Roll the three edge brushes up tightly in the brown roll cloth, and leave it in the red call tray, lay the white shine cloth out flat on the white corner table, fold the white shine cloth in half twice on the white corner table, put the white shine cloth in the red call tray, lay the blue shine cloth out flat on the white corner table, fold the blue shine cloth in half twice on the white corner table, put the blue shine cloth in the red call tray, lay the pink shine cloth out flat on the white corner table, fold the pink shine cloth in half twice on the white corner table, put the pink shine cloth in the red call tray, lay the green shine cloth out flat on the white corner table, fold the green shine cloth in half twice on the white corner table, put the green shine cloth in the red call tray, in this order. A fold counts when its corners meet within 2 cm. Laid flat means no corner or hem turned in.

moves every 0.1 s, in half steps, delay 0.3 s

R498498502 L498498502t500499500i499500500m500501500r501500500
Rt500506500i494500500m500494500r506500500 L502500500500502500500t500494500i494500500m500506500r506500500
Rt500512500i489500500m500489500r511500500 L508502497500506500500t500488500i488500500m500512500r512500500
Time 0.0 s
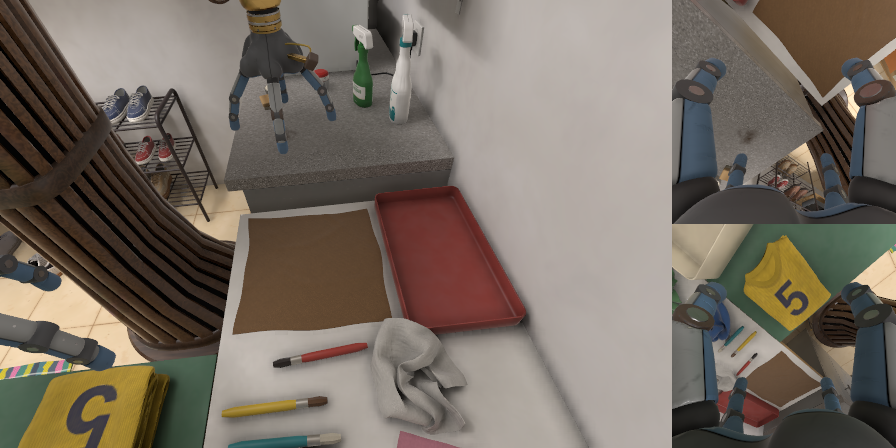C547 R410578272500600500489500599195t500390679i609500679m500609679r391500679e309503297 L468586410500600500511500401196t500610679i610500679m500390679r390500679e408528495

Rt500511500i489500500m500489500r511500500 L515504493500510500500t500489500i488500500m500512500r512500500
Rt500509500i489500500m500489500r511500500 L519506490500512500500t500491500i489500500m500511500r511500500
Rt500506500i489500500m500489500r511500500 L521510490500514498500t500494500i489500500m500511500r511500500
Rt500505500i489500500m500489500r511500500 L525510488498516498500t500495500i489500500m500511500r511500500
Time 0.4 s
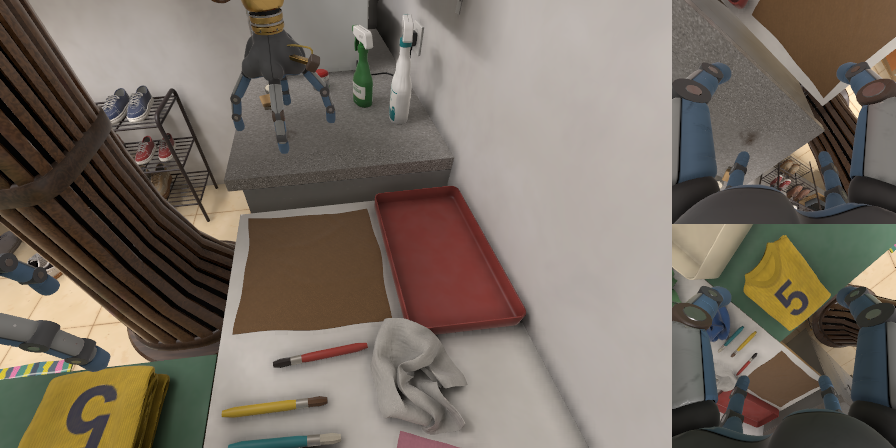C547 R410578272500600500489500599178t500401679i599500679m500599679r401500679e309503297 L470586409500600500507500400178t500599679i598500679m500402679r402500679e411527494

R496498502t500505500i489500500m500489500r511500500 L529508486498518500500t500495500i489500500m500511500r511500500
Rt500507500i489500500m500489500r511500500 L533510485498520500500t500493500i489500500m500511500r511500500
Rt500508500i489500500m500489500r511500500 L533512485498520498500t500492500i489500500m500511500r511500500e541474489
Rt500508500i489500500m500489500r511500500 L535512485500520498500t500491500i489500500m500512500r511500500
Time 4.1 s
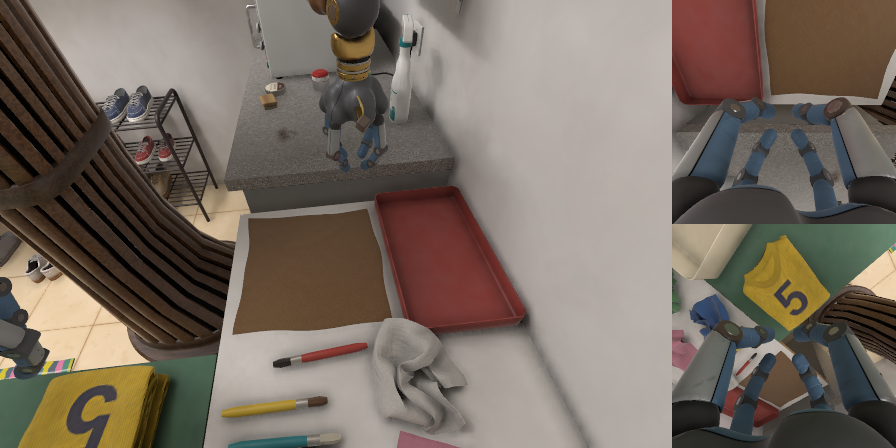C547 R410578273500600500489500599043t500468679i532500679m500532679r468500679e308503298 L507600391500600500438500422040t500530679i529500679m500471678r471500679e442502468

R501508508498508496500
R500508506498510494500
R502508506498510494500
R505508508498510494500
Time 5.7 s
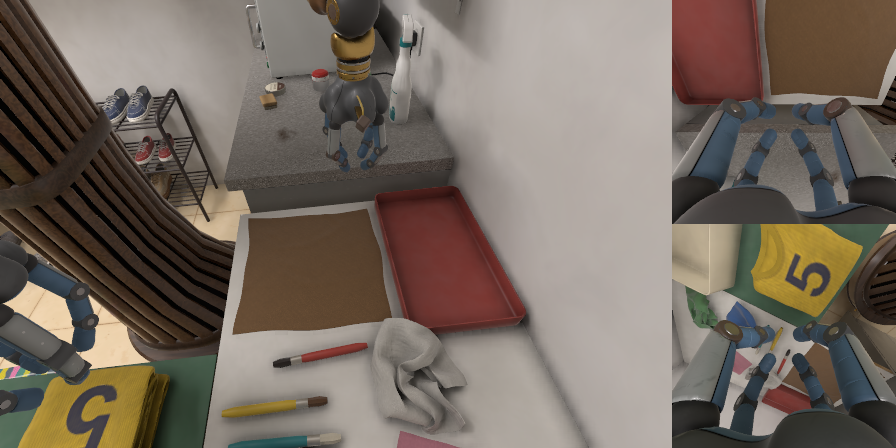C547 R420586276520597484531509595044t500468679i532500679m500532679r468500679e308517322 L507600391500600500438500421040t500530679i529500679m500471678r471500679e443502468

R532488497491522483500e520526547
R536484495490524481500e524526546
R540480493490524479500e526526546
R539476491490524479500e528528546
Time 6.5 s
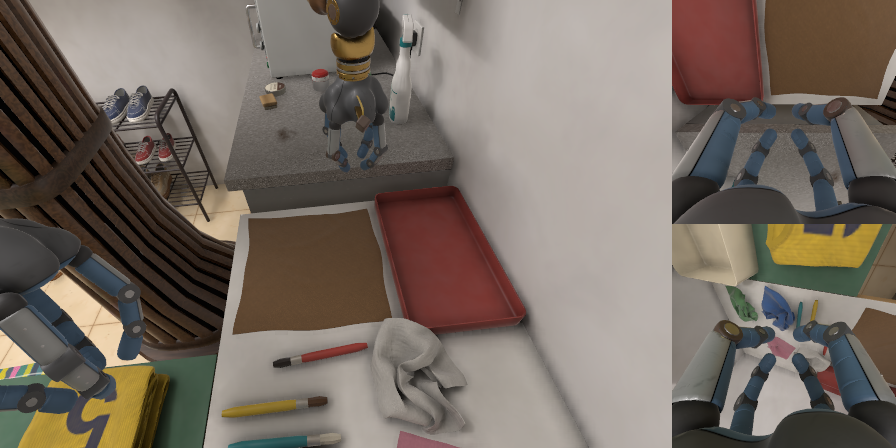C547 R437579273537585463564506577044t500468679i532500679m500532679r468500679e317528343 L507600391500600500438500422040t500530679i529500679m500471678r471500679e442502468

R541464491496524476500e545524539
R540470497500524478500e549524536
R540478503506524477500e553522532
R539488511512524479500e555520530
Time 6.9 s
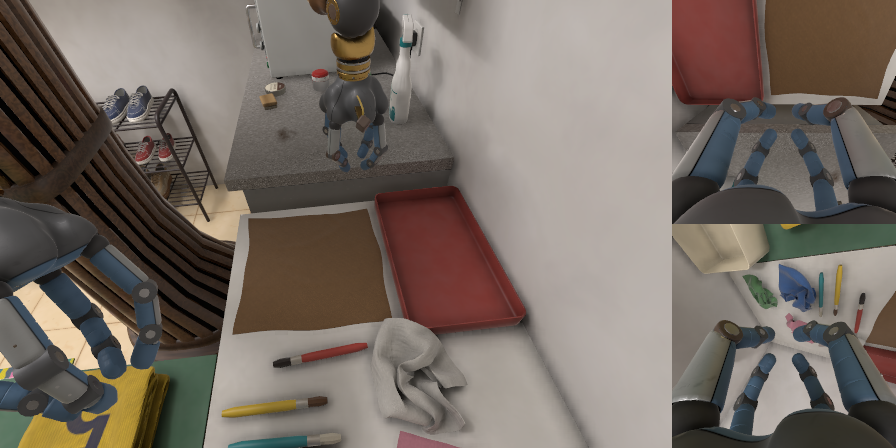C547 R447571269543576452578495563044t500468679i532500679m500532679r468500679e326533352 L507600391500600500438500421040t500530679i529500679m500471678r471500679e442502468

R542498523519522482500e558520525
R545508535527520484500e562518519
R548516546533518487500e563518515
R551522558539516489500e567516511
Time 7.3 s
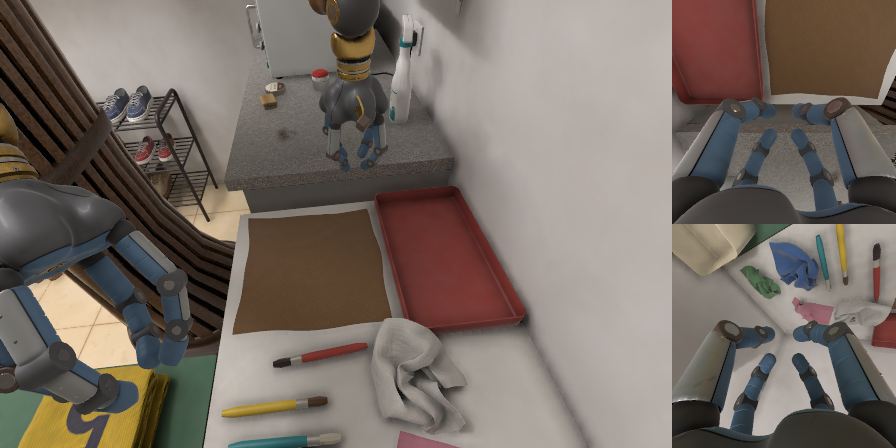C547 R457569271546574451586478546044t500468679i532500679m500532679r468500679e337537359 L507600391500600500438500421040t500530679i529500679m500471678r471500679e442502468

R554524568544514493500e569514507
R554520574546512496500e570512498
R554516578548508498500e570510492
R553508580548506500500e567508489
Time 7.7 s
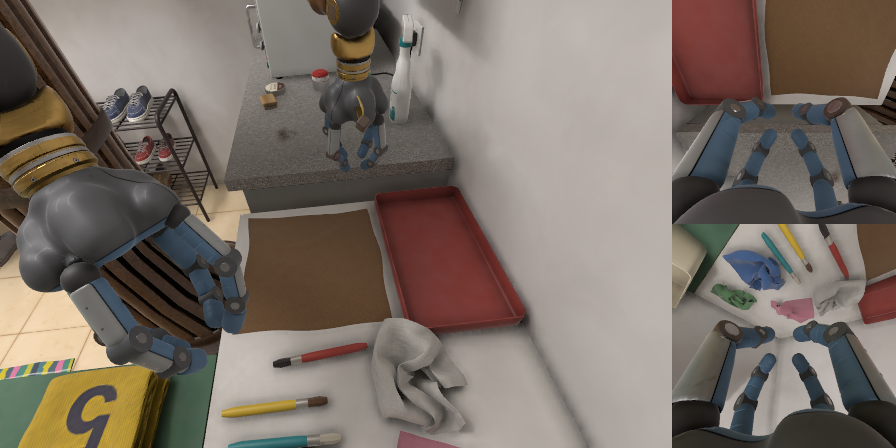C547 R469574284547582467588460525044t500468679i532500679m500532679r468500679e350541362 L507600391500600500438500421040t500530679i529500679m500471678r471500679e442502468

R548500576546504502500e567506485
R544492573544502504500e567506479
R537484567543500507500e564504473
R531480562539500509500e560500467
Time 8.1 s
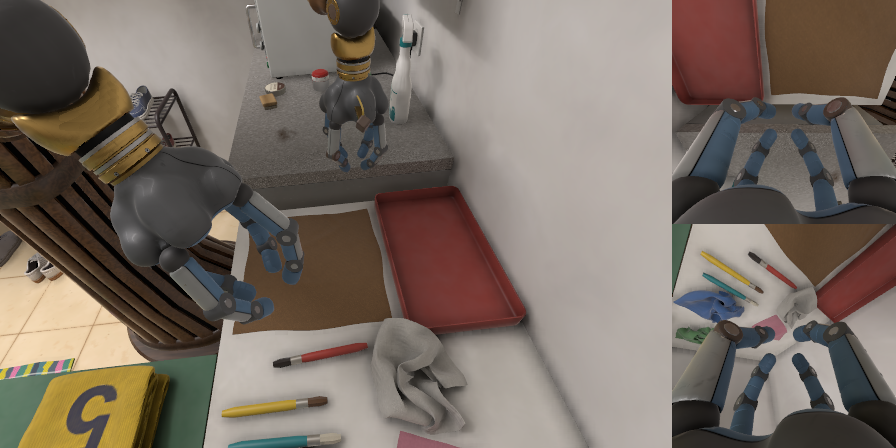C547 R481577302546589494589454504044t500468679i532500679m500532679r468500679e364542360 L507600391500600500438500422040t500530679i529500679m500471678r471500679e442502468

R524474554537498511500
R520470549535494513500
R517466541529492514500
R519464535525490514500e552490446
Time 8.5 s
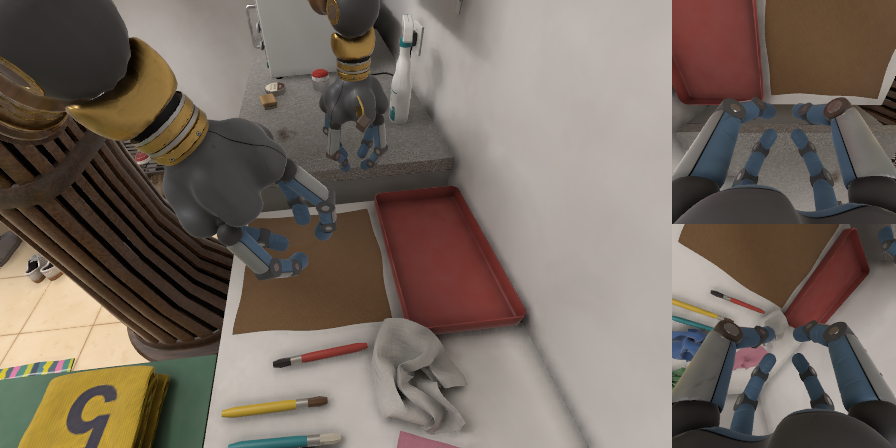C547 R488573316540589520592461490044t500468679i532500679m500532679r468500679e376542354 L507600391500600500438500421040t500530679i529500679m500471678r471500679e442502468

R520464528519486513500e549488434
R526462524513482511500e550484422
R536466519505478508500e550480420
R541476513498478502500e542478428
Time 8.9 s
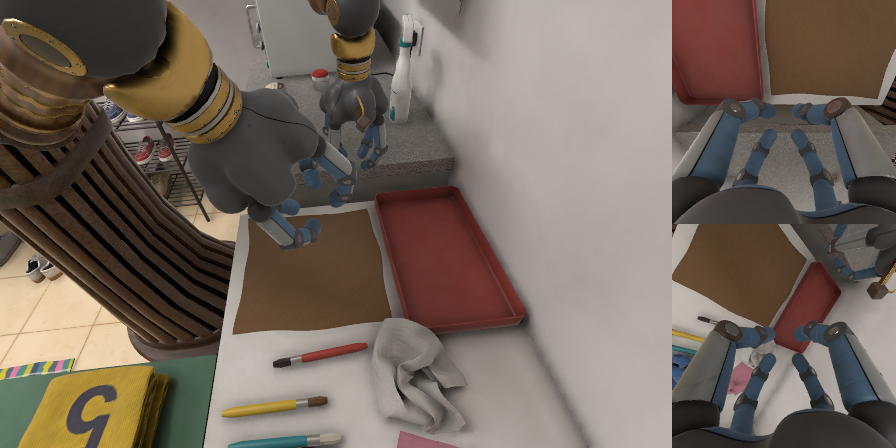C547 R493567323530588537595471490044t500468679i532500679m500532679r468500679e385541345 L507600391500600500438500422040t500530679i529500679m500471678r471500679e442502468

R543484513494478498500e537478435
R545488510488478495500e531476437 L496496502
R543494511485478493500e527474440
R537502507485480493500e523474442
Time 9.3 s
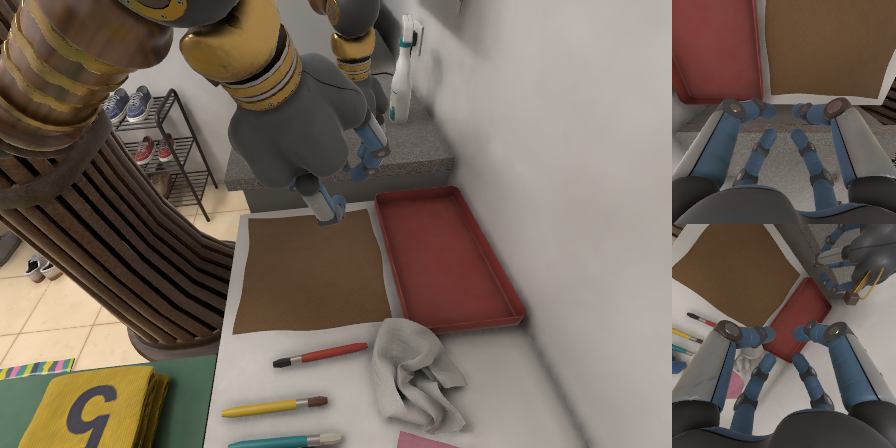C547 R502561326521589540597475506044t500468679i532500679m500532679r468500679e395537330 L507600391500600500438500422040t500530679i529500679m500471678r471500679e442503468

R530508504485480493500e521474442
R524512500486480495500e519472442
R520514496486480497500e517470442
R513514493486480497500e515468443
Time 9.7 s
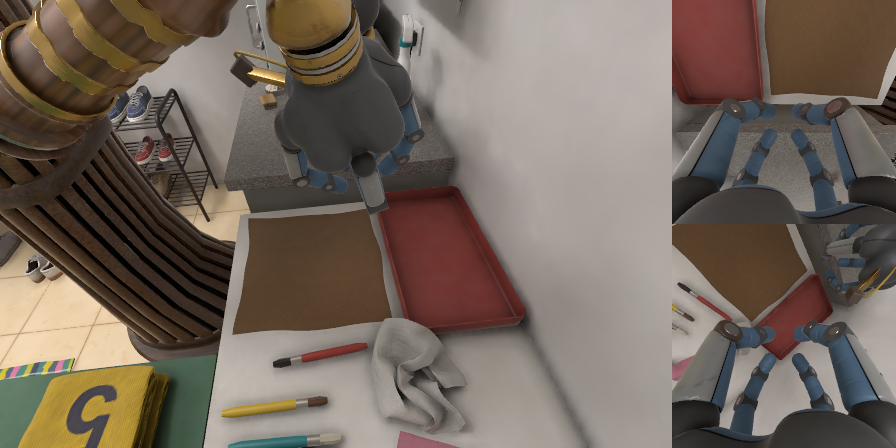C547 R510562327518593533593473525044t500468679i532500679m500532679r468500679e399531317 L507600391500600500438500421040t500530679i529500679m500471678r471500679e442503469

R507514491486482497500e511466443
R505514490486482497500e509464443
R501512488486482497500e510464445
R497510486488482497500e508464447
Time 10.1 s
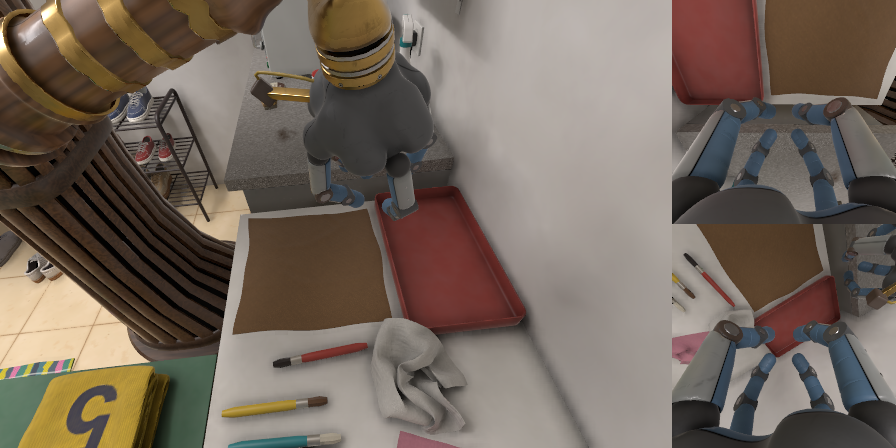C547 R514567325515596525588476541044t500468679i532500679m500532679r468500679e402525305 L507600391500600500438500421040t500530679i529500679m500471678r471500679e442503469

R493510489488482497500e506462449
R491508487490482497500e504462452
R487508487492484499500e504462454
R483510487492484499500e502462456
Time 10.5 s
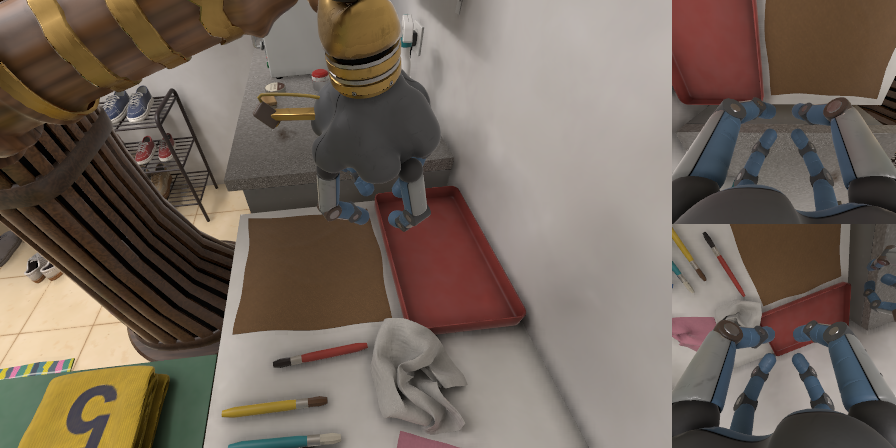C547 R514570322514598517580479556044t500468679i532500679m500532679r468500679e402517293 L507600391500600500438500421040t500530679i529500679m500471678r471500679e442503469

R481512487492484501500e503464460
R479512484492486501500e503464462
R475514484494488502500e501464464
R473514484494488502500e499464466
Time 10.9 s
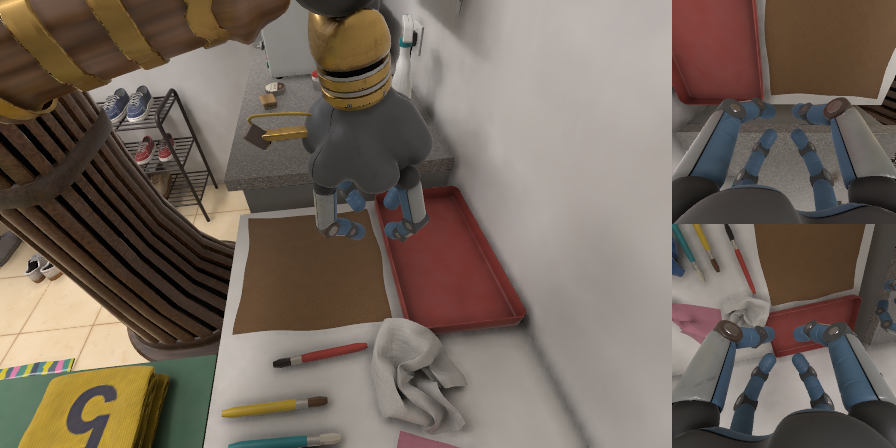C547 R511573318513599511573483567044t500468679i532500679m500532679r468500679e401510284 L507600391500600500438500422040t500530679i529500679m500471678r471500679e442503469

R470516482494488502500e499466468
R469516482494490502500e498468472
R468516480494490504500e498470474
R468514480496492504500e500470476
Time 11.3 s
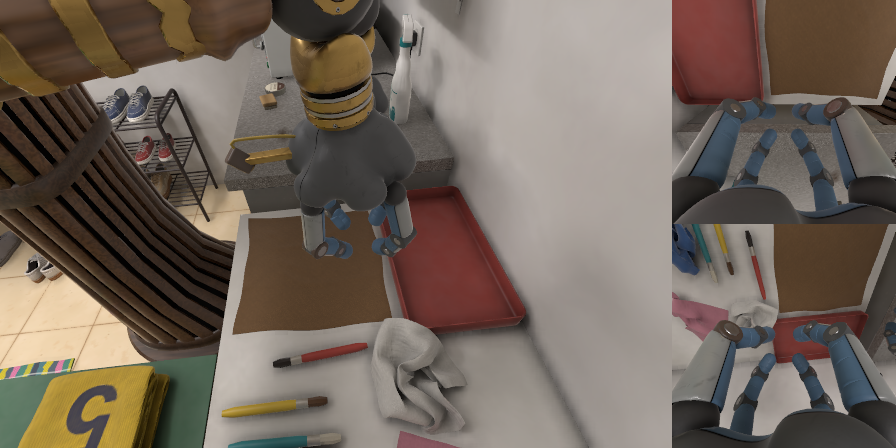C547 R506577314510599507566488574044t500468679i532500679m500532679r468500679e399502276 L507600391500600500438500422040t500530679i529500679m500471678r471500679e442503469

R466516481496492504500e498472478
R466514481496492504500e498474480
R469514482496494504500e499476482
R469512484496496504500e499478484
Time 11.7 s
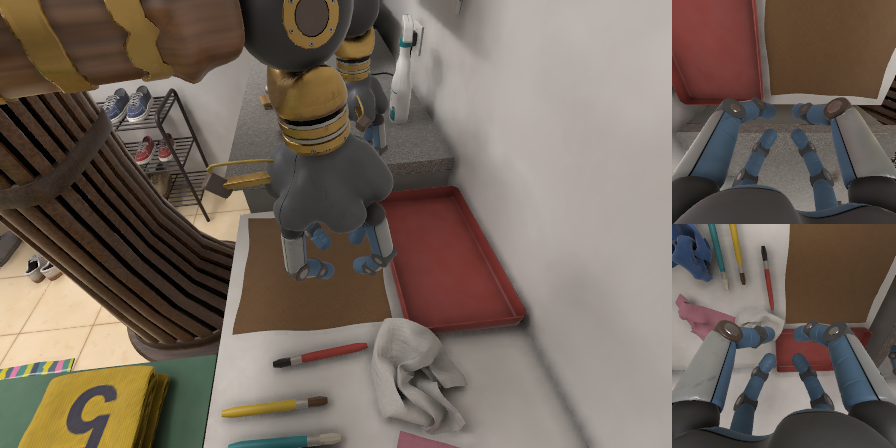C547 R499581309507600504561492579044t500468679i532500679m500532679r468500679e397496270 L507600391500600500438500421040t500530679i529500679m500471678r471500679e442503469

R470512482498496504500e499480486
R471510484498496504500e499482488
R475508486498496504500e501484490
R475508488498496504500e503486492
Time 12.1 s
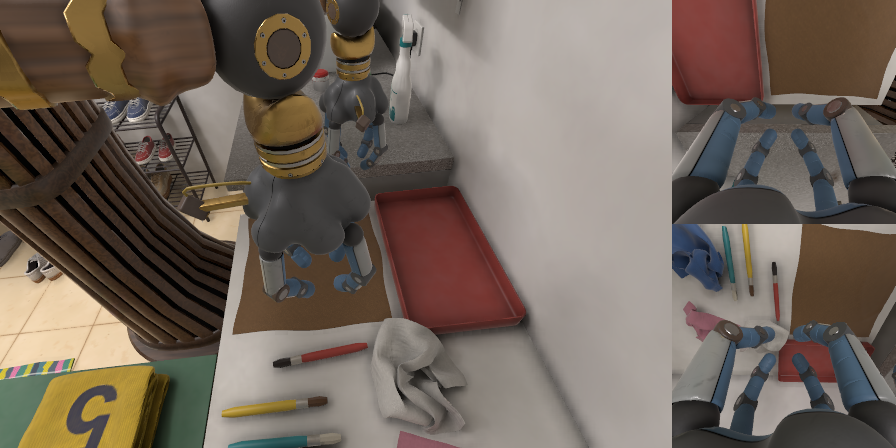C547 R493585305504600502558496581044t500468679i532500679m500532679r468500679e395491266 L507600391500600500438500421040t500530679i529500679m500471678r471500679e442503469

R479506488e501488492
R481504491498498502500e502490494
R484502495498498502500e504492498
R488502495e506494498
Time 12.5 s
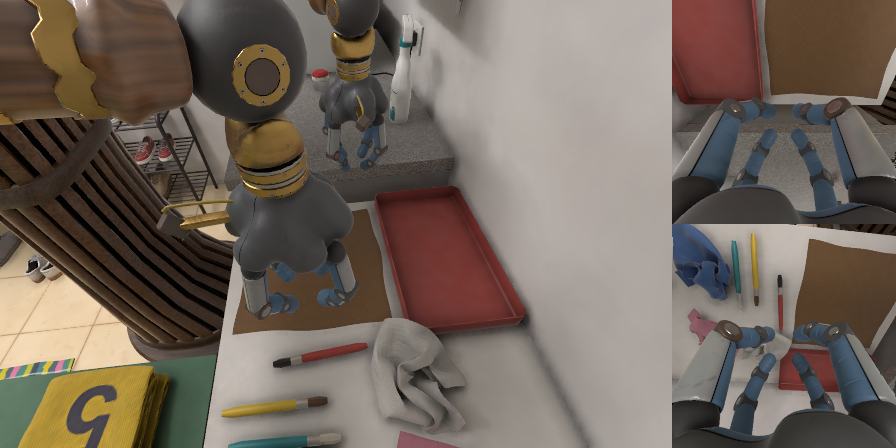C547 R488587301502600501556498583044t500468679i532500679m500532679r468500679e393487263 L507600391500600500438500422040t500530679i529500679m500471678r471500679e442503469

R490502497
hold
hold
hold
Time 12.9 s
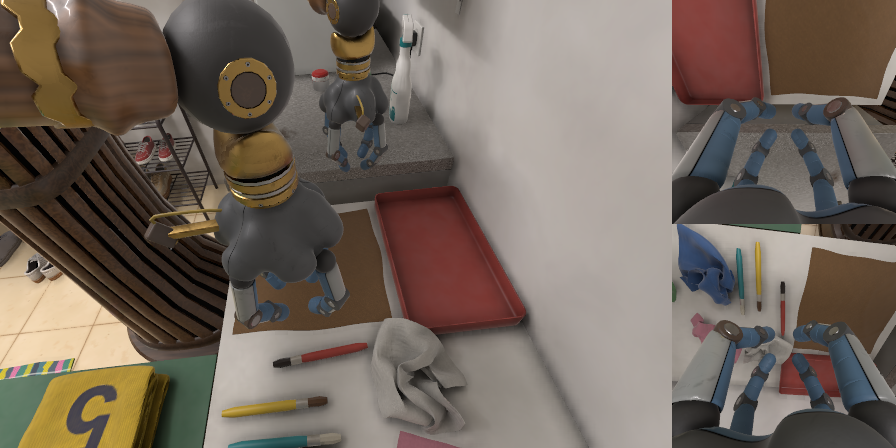C547 R485588300501600500556500583044t500468679i532500679m500532679r468500679e392486262 L507600391500600500438500421040t500530679i529500679m500471678r471500679e442503469

hold
R496498504 L496498504 B500499500
R497498508 L497498508 B500497500
R497498512 L495498512 B500495500
R497498514 L495498516 B500493500
R495498516 L495498518 B500491500
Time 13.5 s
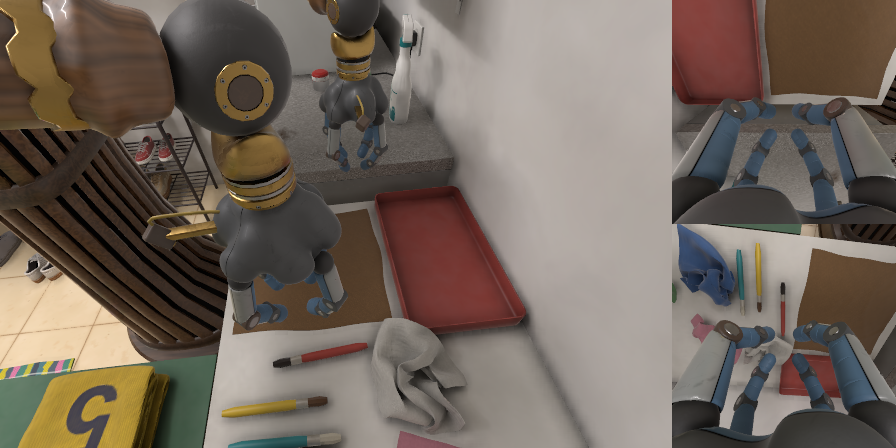C547 R485588300500600500556500583044t500468679i532500679m500532679r468500679e392486261 L507600391500600500438500421040t500530679i529500679m500471678r471500679e442503469

R495498518 L496498520 B500491500
R496498520500498500500 L496498520 B500491500
R496496522 L496500522e501496512 B500491500
R496496520 L494500521 B500491500
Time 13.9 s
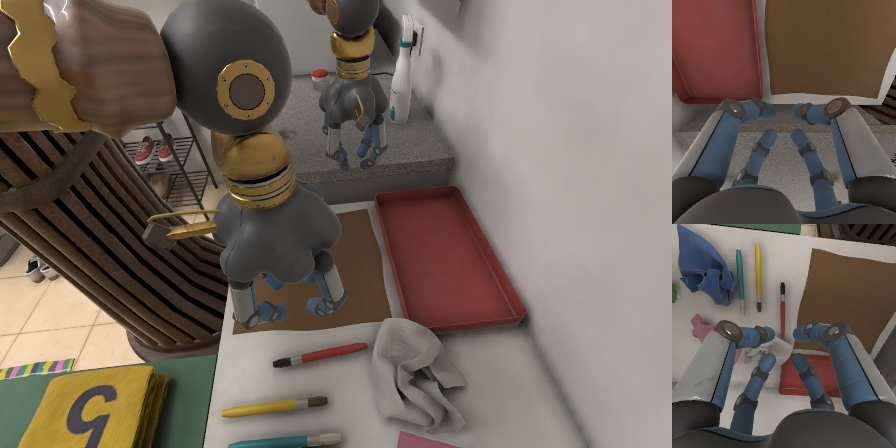C547 R485588300500600500556500583044t500468679i532500679m500532679r468500679e393487259 L507600391500600500438500422040t500530679i529500679m500471678r471500679e442504469

R495498516 L495498516 B500492500
R495498512 L497498512 B500494500
R497498508 L497498508 B500497500
R496498506
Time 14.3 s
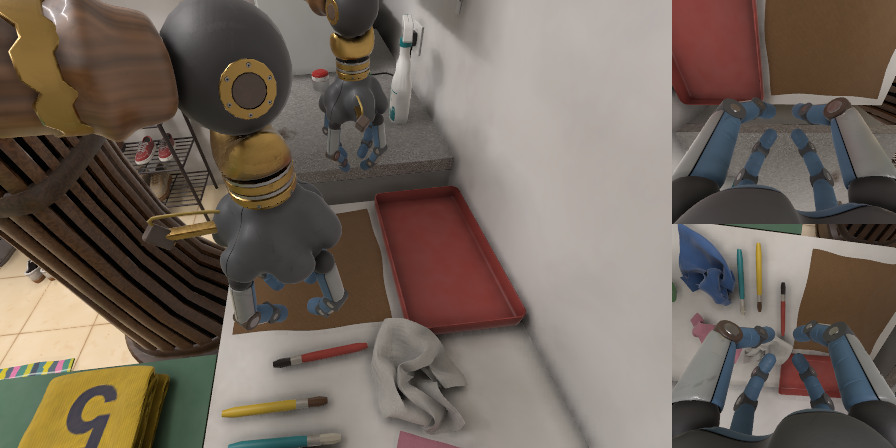C547 R485588300500600500555500584044t500468679i532500679m500532679r468500679e395488255 L507600391500600500438500422040t500530679i529500679m500471678r471500679e442505469

R498498502 L498498500
hold
hold
L496498502
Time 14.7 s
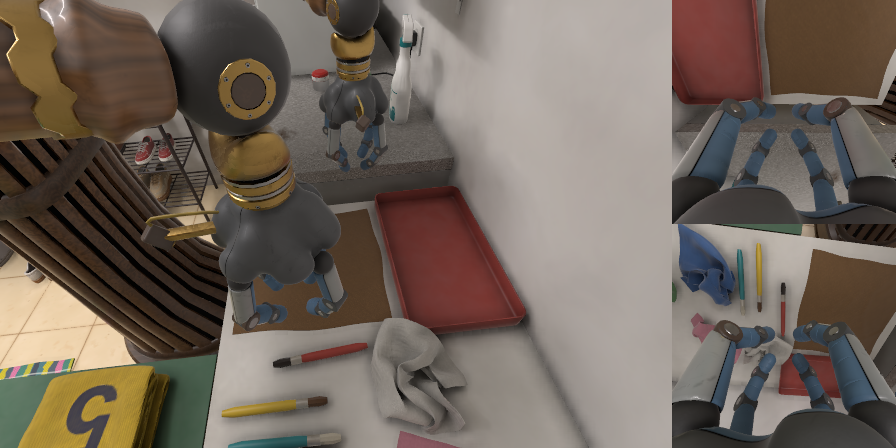C547 R485588300500600500555500584044t500468679i532500679m500532679r468500679e395488255 L507600391500600500438500422040t500530679i529500679m500471678r471500679e442505469

hold
hold
hold
hold
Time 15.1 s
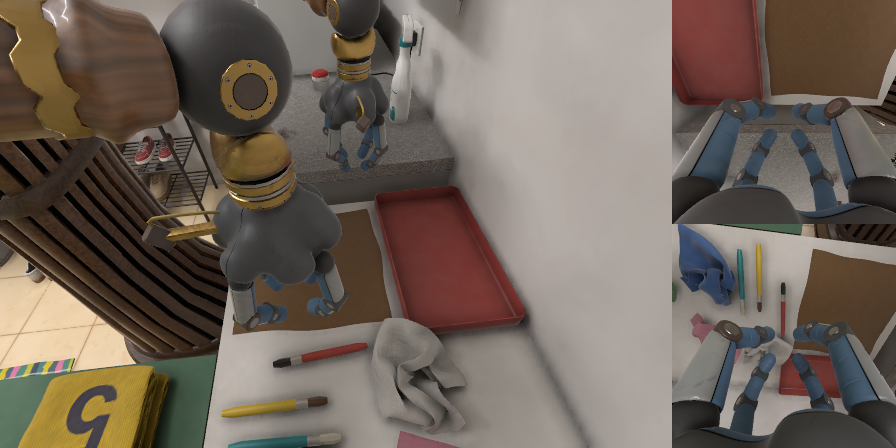C547 R485588300500600500555500584044t500468679i532500679m500532679r468500679e395488255 L507600391500600500438500422040t500530679i529500679m500471678r471500679e442505469

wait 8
R498502502
R498506502e506510502 L496496502e504504496
R496512502e506516502 Le506510500
R496516502e504522502 Le508514499
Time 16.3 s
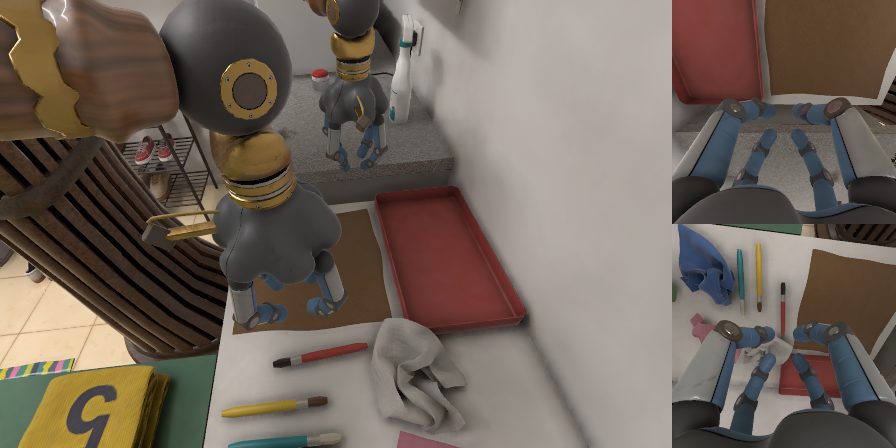C547 R485588300500600500555500584044t500468679i532500679m500532679r468500679e395488255 L507600391500600500438500421040t500530679i529500679m500471678r471500679e442505469

R498522500e506526502 Le508516501
R498530498e506532502 Le508522503
R498536498e506536502 L500498496e508526505
R499500492 L500502494e502496496
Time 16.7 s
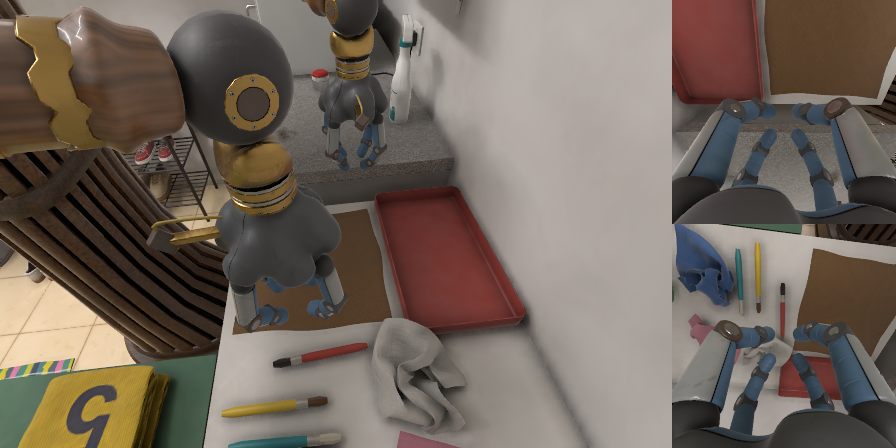C547 R485591300500600500555500584044t500468679i532500679m500532679r468500679e395492255 L507600391500600500438500421040t500530679i529500679m500471678r471500679e442509470

hold
R501502490
hold
hold
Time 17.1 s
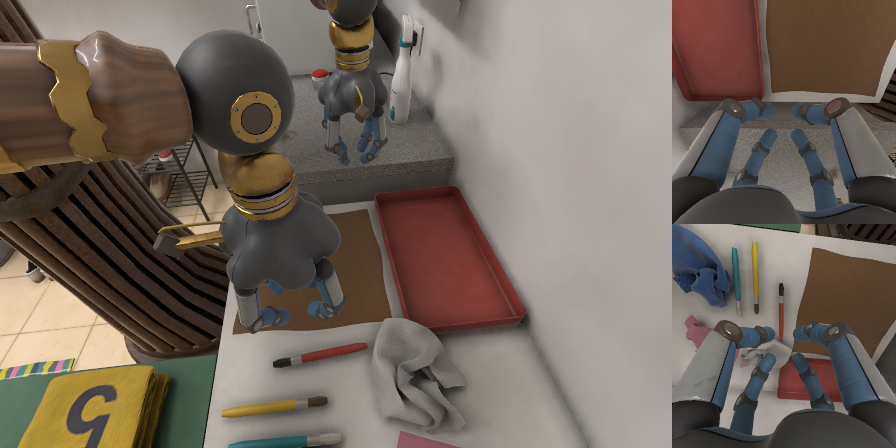C547 R485593301500600500555500584044t500468679i532500679m500532679r468500679e395494255 L507600392500600500438500421040t500530679i529500679m500471678r471500679e442510471

R500502494 L500500494
L500498494
R500500494e506506500 Le502506502
Re504510496 Le504514504
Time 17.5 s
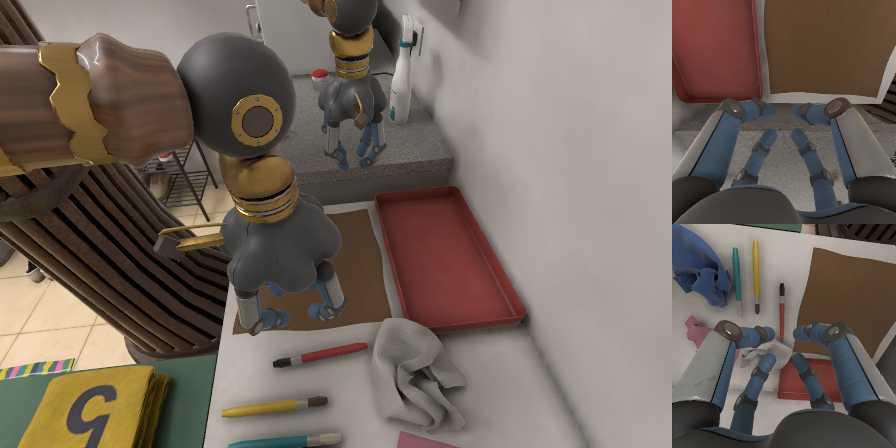C547 R485593301500600500555500584044t500468679i532500679m500532679r468500679e395494255 L507600392500600500438500422040t500530679i529500679m500471678r471500679e443510470

Re504516494 Le506520506
Re504520496 Le507522507
Re504524494 Le507528509
R501504486
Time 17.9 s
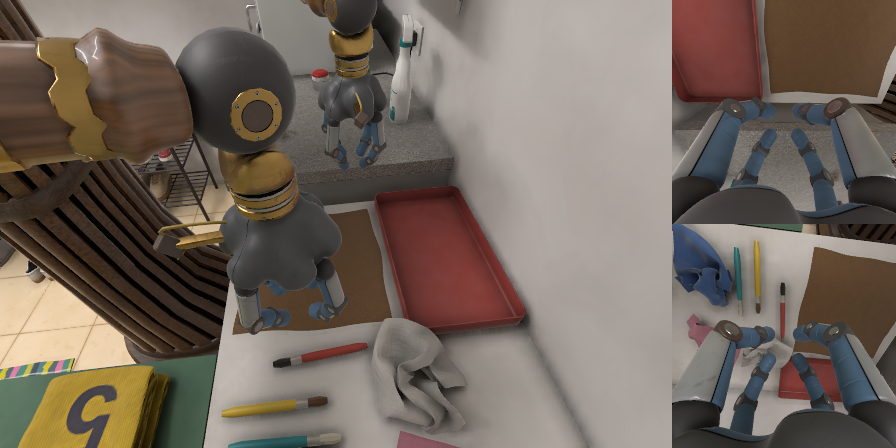C547 R485592301501600499555500584044t500468679i532500679m500532679r468500679e395495254 L507600392500600500438500421040t500530679i529500679m500471678r471500679e443512471

R501502486500500500500
hold
R499502490
hold
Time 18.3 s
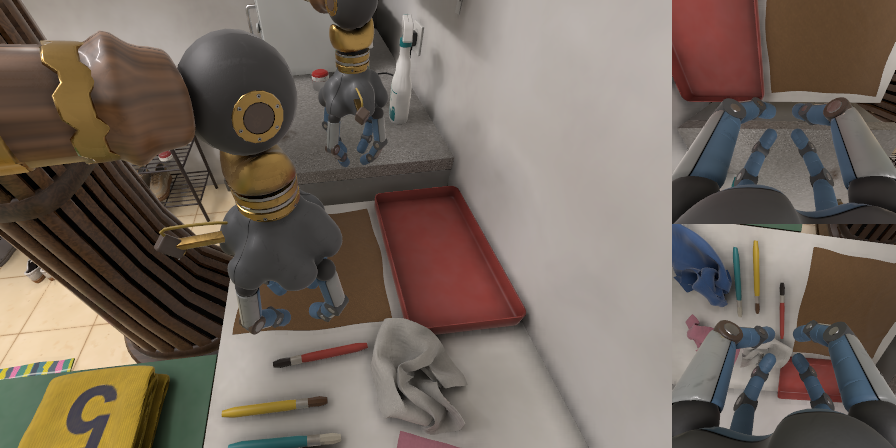C547 R485593301500600499555500584044t500468679i532500679m500532679r468500679e395495254 L507600392500600500438500422040t500530679i529500679m500471678r470500679e443513471

R499504492 L499502492 B500504500
B500515500
B500527500
B500533500
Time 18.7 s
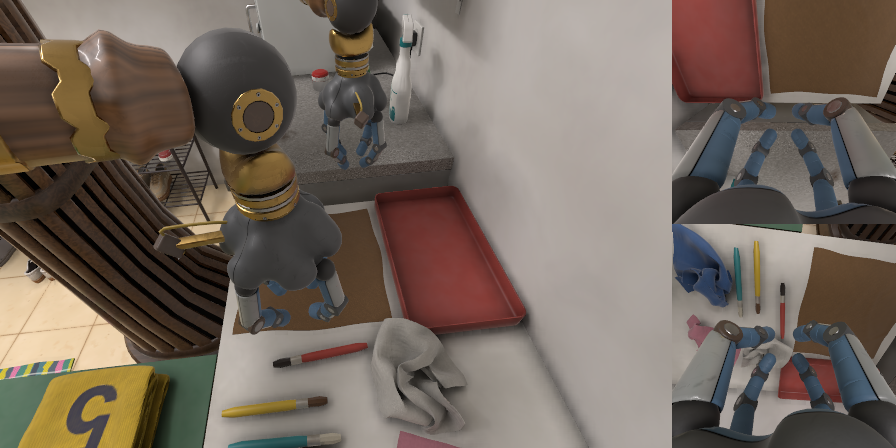C547 R485593301501600499555500584044t500468679i532500679m500532679r468500679e395495254 L507600392500600500438500421040t500530679i529500679m500471678r470500679e443512471

B500529500
B500517500
hold
hold
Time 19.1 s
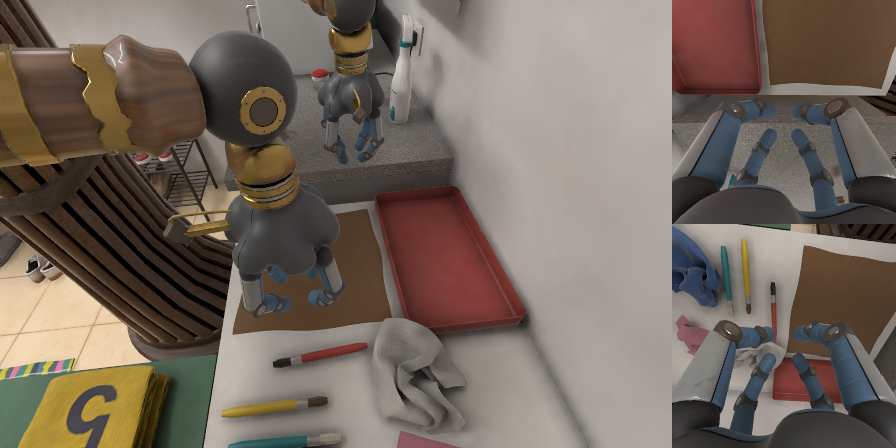C547 R484594311500600500555500583044t500468679i532500679m500532679r468500679e393495266 L506600402500600500438500422040t500530679i529500679m500471678r470500679e441513484

hold
hold
hold
hold
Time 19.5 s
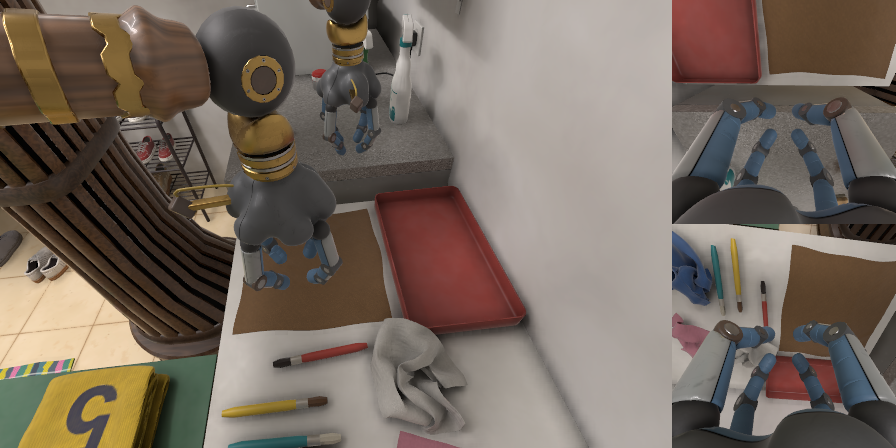C547 R484594313500600499555500583044t500468679i532500679m500532679r468500679e393495268 L505600404500600500438500422040t500530679i529500679m500471678r470500679e441513485

hold
hold
R498500496
R498500496 L498498498
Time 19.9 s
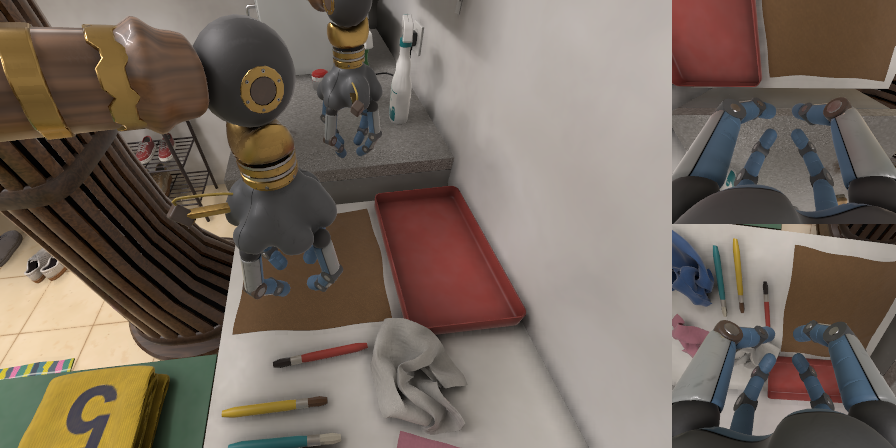C547 R484593313501600499555500584044t500468679i532500679m500532679r468500679e393495268 L505600405500600500438500422040t500530679i529500679m500471678r470500679e441513486

R498502500
R498506504e506510504 Le504504498
R496510506e506516502 L496498504e506510498
R496516506e506522502 Le508514499
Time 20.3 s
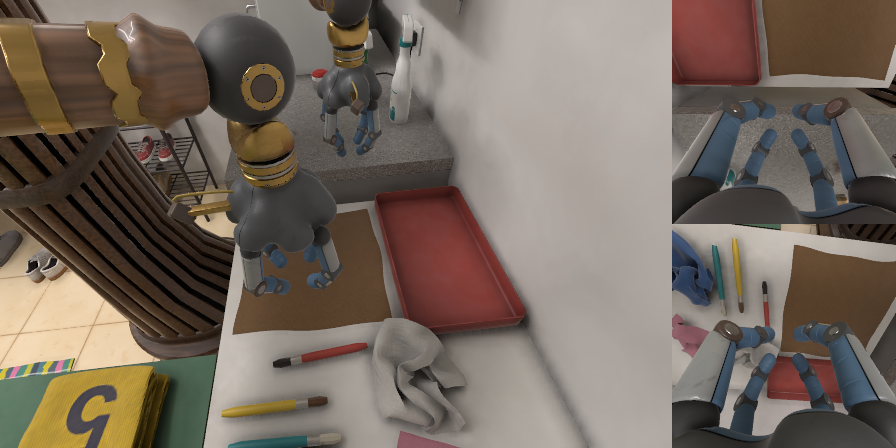C547 R484594313500600500555500583044t500468679i532500679m500532679r468500679e393495268 L506600404500600500438500422040t500530679i529500679m500471678r470500679e441513486

R498522502e506526502 L498496504e508516499
R498528500e506530502 Le508520499
R498532500e504534502 Le510522499
R498534500e504538502 Le510524499
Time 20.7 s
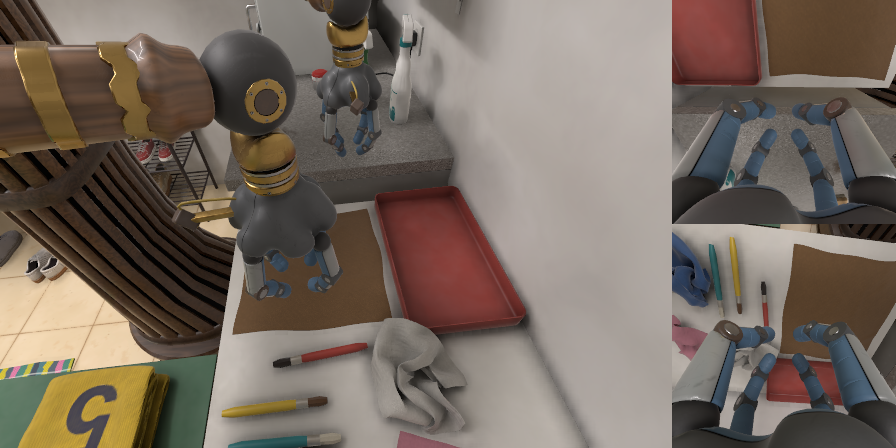C547 R484598313500600500555500583044t500468679i532500679m500532679r468500679e393500268 L506600405500600500438500422040t500530679i529500679m500471678r470500679e442517487

R498536502e506540502 Le512524499
R496538502e506542502 Le512526501
R496540502e504544502 Le512528499
R498538502e504542502 Le512526499
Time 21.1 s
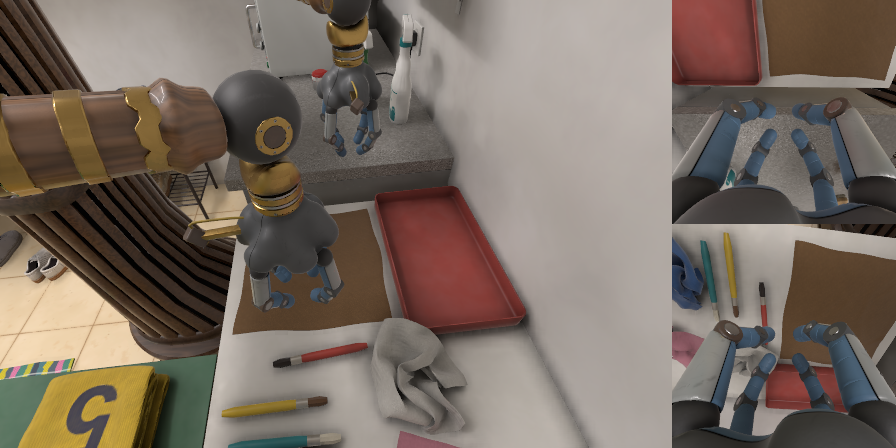C547 R484606313500600500555500583044t500468679i532500679m500532679r468500679e393508268 L505600404500600500438500422040t500530679i529500679m500471678r470500679e443523489

R498536502e506540502 Le512524497
R498536502e506540502 Le512524497
R498534502e506538502 Le512522497
R498528502e506534502 Le510518495
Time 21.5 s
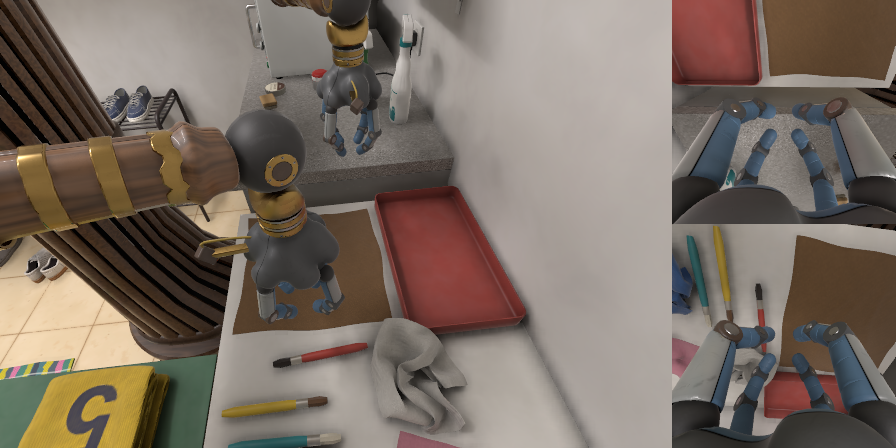C547 R484615313500600500555500583044t500468679i532500679m500532679r468500679e393517268 L505600405500600500438500422040t500530679i529500679m500471678r470500679e445529490

R498524500e504528502 Le510516495
R496520500e504522502 Le508512495
R496514502e506516502 L496502502
R498508502e506510502
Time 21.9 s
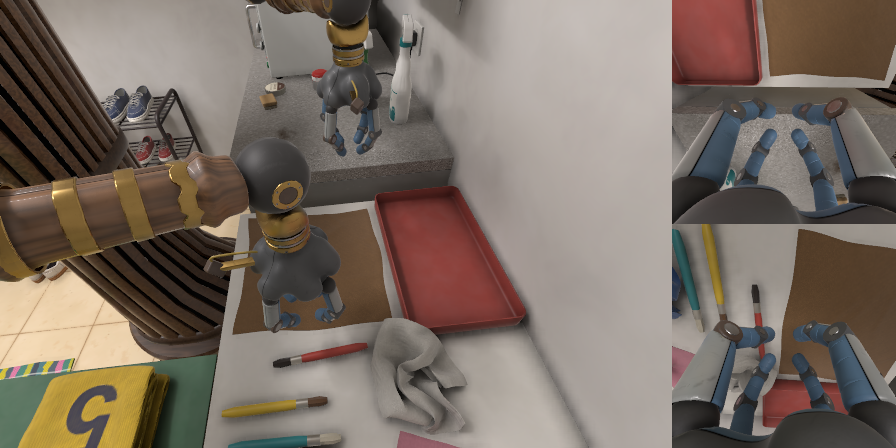C547 R484622313500600500555500583044t500468679i532500679m500532679r468500679e393524268 L506599404500600500438500422040t500530679i529500679m500471678r470500679e447534491

Re506506504 L498500500
hold
hold
hold
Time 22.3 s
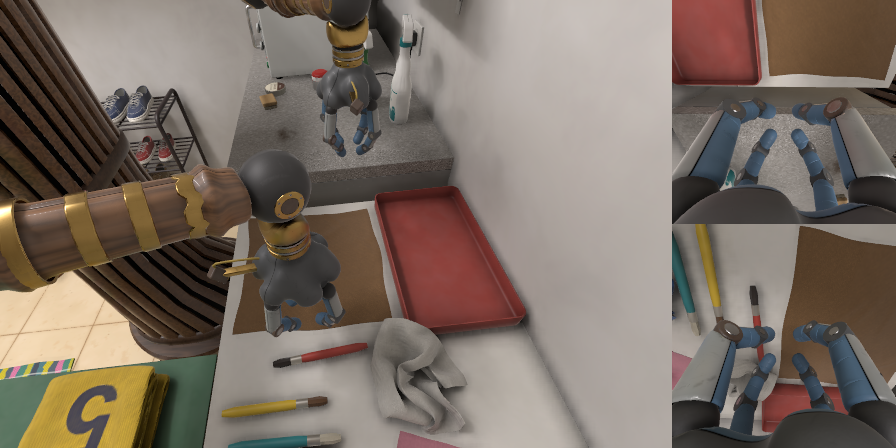C547 R484624313500600500555500583044t500468679i532500679m500532679r468500679e393526268 L505600404500600500438500422040t500530679i529500679m500471678r470500679e447536491

hold
R498498504 L496498504
R500498506 L499498508 B500500499
R503498510500498500500 L499498510500498500500 B500500496
R507498511 L499500514 B500500494
R509498515500496500500 L497500518500496500500 B500500492
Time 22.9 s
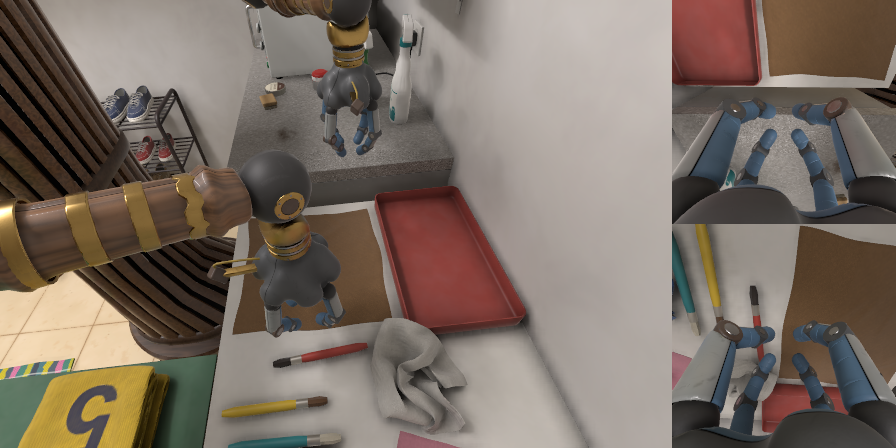C547 R484624313500600500555500583044t500468679i532500679m500532679r468500679e394527268 L505600405500600500438500422040t500530679i529500679m500471678r470500679e447536492

R510498519 L498498522 B500500491
R512498523500496500500 L500498526500496500500 B500500489
R516498527500494498500 L501500532500494500500 B500500487
R518498529500494498500 L501498534500494500500 B500500485
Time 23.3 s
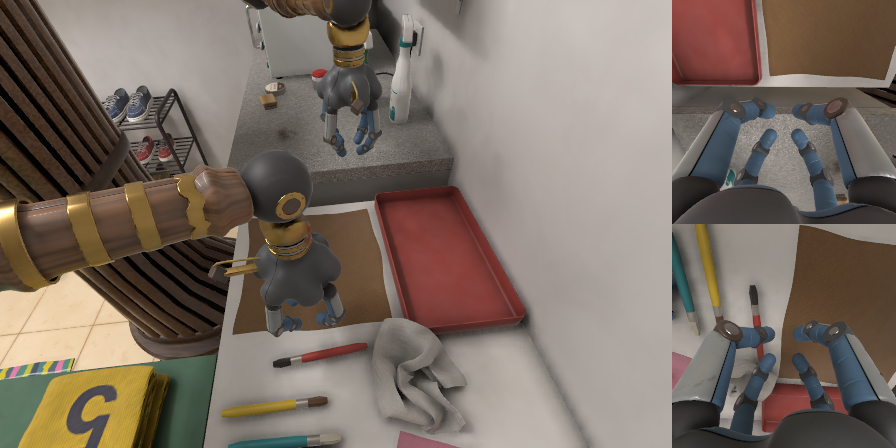C547 R484624313500600500555500584044t500468679i532500679m500532679r468500679e393527268 L505600404500600500438500422040t500530679i529500679m500471678r470500679e448537492

R520498530500494500500 L501498536500494500500 B500500484
R523498534500494500500 L501498538500494500500e498500524 B500500483
R523498538500494500500 L501500542500494500500 B500500482
R525498540500492500500 L502498544500492500500 B500500480
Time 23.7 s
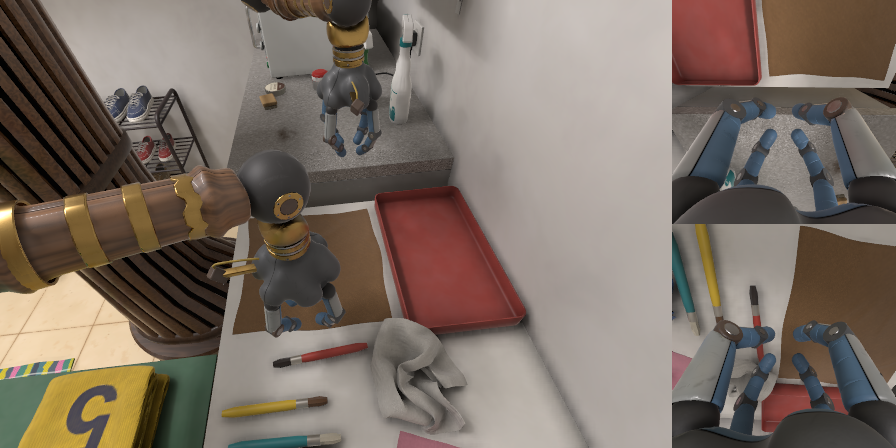C547 R483624313501600500555500583044t500468679i532500679m500532679r468500679e393528268 L505600404500600500438500422040t500530679i529500679m500471678r470500679e449539492

R527498540500492498500 L500498546500492500500 B500500479
R527498540500492498500 L500498548500492500500 B500500478
R528498544500492500500 L502500550502492500500 B500500478
R530498546500490500500 L502498552502492500500e492502531 B500500477
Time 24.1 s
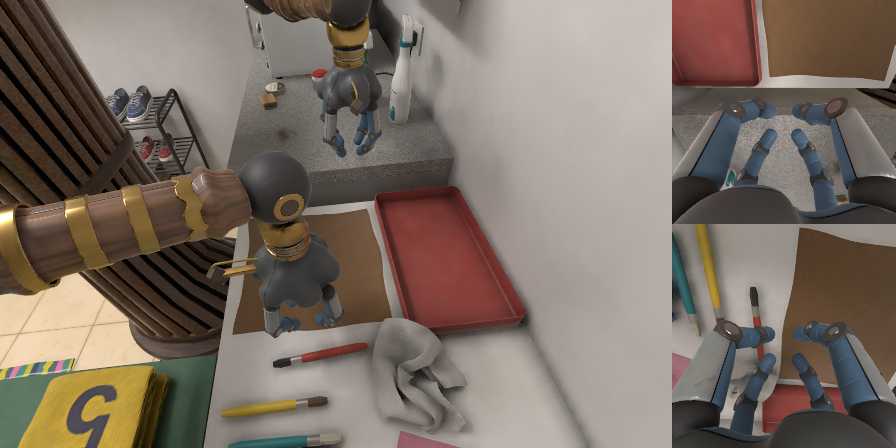C547 R483625313500600500555500583044t500468679i532500679m500532679r468500679e392529268 L506600404500600500438500422040t500530679i529500679m500471678r470500679e451541493

R532498546500490498500 L502500552500490500500e493502533 B500500476
R532498546500492498500 L504498552500490500500 B500500476
R530498546500492500500 L502500552500492500500 B500500477
R530498546500492500500e552498520 L502498554500492500500 B500500477
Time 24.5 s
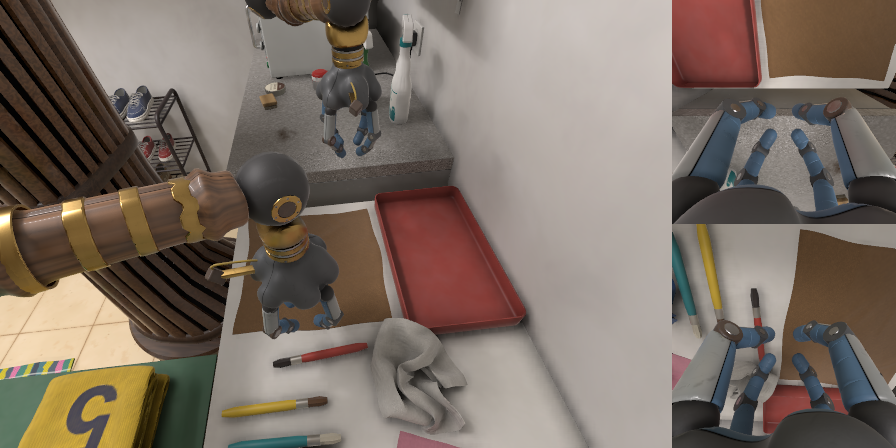C547 R483625312500600500555500583044t500468679i532500679m500532679r468500679e391530268 L505600403500600500437500422040t500530679i529500679m500471678r470500679e453543493

R530498546500490498500 L502498552500490502500 B500500476
R530496544500490498500 L502498550502490502500 B500500477
R529498542500492500500 L502500550502492500500e490504529 B500500478
R529498542500492500500 L502500550500492500500e490502531 B500500478
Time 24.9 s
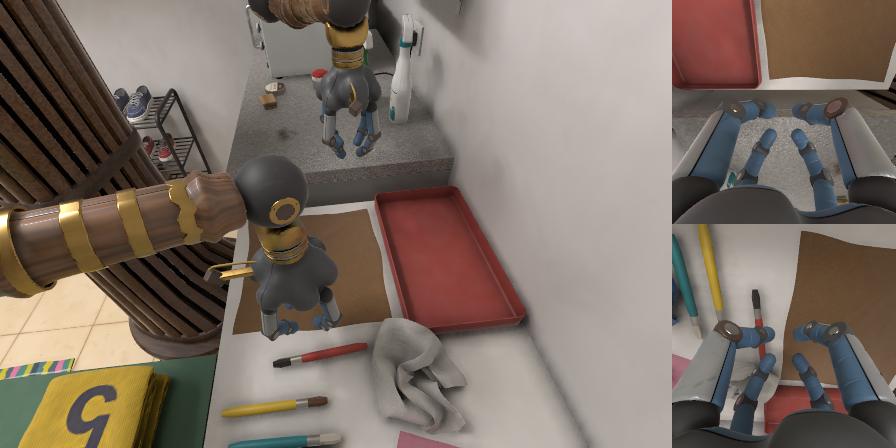C547 R482625312500600500556500583044t500468679i532500679m500532679r468500679e390530269 L505600403500600500437500422040t500530679i529500679m500471678r470500679e455546493

R527498542500492498500 L502498546500492500500 B500500479
R525498540500494498500 L502498544500492500500 B500500480
R523498536500494500500 L501498542500494500500 B500500481
R523496534500492500500 L503500540500494500500 B500500482
